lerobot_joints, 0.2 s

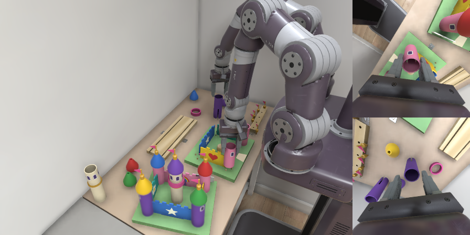R joints 12 33 25 95 0 27 39, 449 -273 145, 1 0 -100, 78 63 1, 55. L joints -32 9 49 117 -2 6 -28, 259 63 128, -1 1 -100, 89 46 0, 42. Torso joints 743. Base. Camera 62 745 784, 44 -68 -59, -85 -52 -3
{"right_j1.pos": 12.2, "right_j2.pos": 32.8, "right_j3.pos": 25.2, "right_j4.pos": 94.5, "right_j5.pos": 0.0, "right_j6.pos": 26.8, "right_j7.pos": 38.9, "right_grip.pos": 58, "left_j1.pos": -32.5, "left_j2.pos": 8.9, "left_j3.pos": 48.8, "left_j4.pos": 117.0, "left_j5.pos": -2.2, "left_j6.pos": 5.8, "left_j7.pos": -27.7, "left_grip.pos": 45, "t1.pos": 742.9, "forward.pos": 0.0, "left.pos": 0.0, "turn_left.pos": 0.0}

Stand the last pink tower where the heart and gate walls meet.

{"right_j1.pos": 12.2, "right_j2.pos": 32.8, "right_j3.pos": 25.2, "right_j4.pos": 94.5, "right_j5.pos": 0.1, "right_j6.pos": 26.8, "right_j7.pos": 38.9, "right_grip.pos": 58, "left_j1.pos": -32.6, "left_j2.pos": 9.7, "left_j3.pos": 49.5, "left_j4.pos": 116.4, "left_j5.pos": -2.6, "left_j6.pos": 4.9, "left_j7.pos": -27.1, "left_grip.pos": 43, "t1.pos": 742.9, "forward.pos": 0.1, "left.pos": 0.0, "turn_left.pos": 0.0}
